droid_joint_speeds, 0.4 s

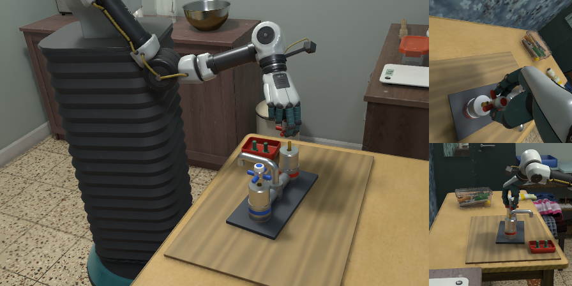R joints 25 -4 82 -38 -92 64, 516 -302 170, -1 0 -100, 35 -94 0, 25, tips 15 26 125, 23 66 125, 7 66 125, -10 42 56, -22 42 51. Torso joints 410. Base. Camera 512 -1253 682, -16 85 -50, 99 15 -7

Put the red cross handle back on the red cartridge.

[0.03, 0.02, -0.09, 0.02, 0.05, 0.04, 0.89, 0.004, 0.003, -0.001, 0.000, 0.000, 0.000, 0.000, 0.000, 0.000, 0.001, 0.004, -0.004, 0.000, 0.000, 0.000, 0.000, 0.000, 0.000, 0.000]
